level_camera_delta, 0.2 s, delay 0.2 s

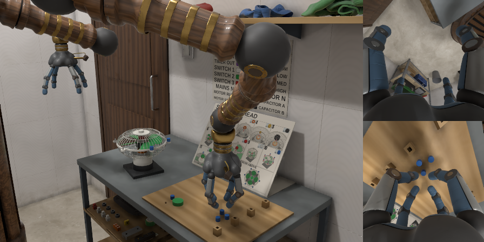R 128 582 1019, 0 100 0, -74 0 67, 42, tips 0 -31 179, 30 1 179, 0 31 179, -30 0 179. L -572 309 1639, 0 100 0, 77 0 -64, 195, tips 0 110 179, 110 0 179, 0 -110 179, -110 0 179. Base. Camera 634, 0 28 96, 100 1 0

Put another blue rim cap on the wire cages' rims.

R500517501t500499500i501500499m500500500r500500500 L500500500500500500500 B500500500
